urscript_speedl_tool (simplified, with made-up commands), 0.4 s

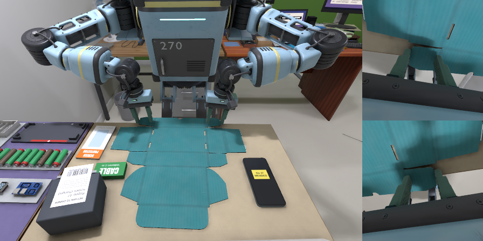R -158 466 606, 13 99 -1, -99 13 5, 46. L 131 467 595, -12 99 1, -99 -12 4, 46. Base. Camera 1293, -1 62 79, 100 1 0

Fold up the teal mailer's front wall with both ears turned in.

right: speedl(in_tool([0.001, -0.038, -0.069, 0.44, -0.01, -0.01]), a=5)
right: rq_move(153)
left: speedl(in_tool([0.001, 0.036, -0.070, -0.43, 0.00, 0.01]), a=5)
left: rq_move(152)
set_base([0.000, 0.000, 0.000])
